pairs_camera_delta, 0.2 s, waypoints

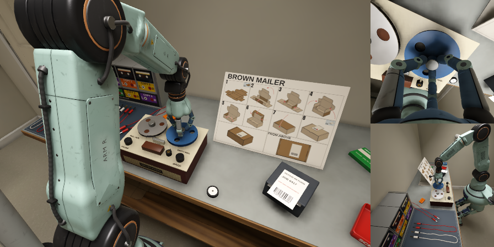R -15 23 753, 8 76 65, 83 31 -46, 25, tips 0 -21 146, 18 10 147, -18 10 147. Base. Camera 1454, -8 -75 -65

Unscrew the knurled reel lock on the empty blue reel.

position x=+0 y=+0 z=+0 rotation rx=-3.0 ry=-26.6 rz=-23.0 grip=-18 thumb thumb_x=+0 thumb_y=+15 thumb_z=-7 index index_x=-20 index_y=-11 index_z=-11 middle middle_x=+21 middle_y=-12 middle_z=-12 | base forward=+0 left=+0 turn_left=+0.0
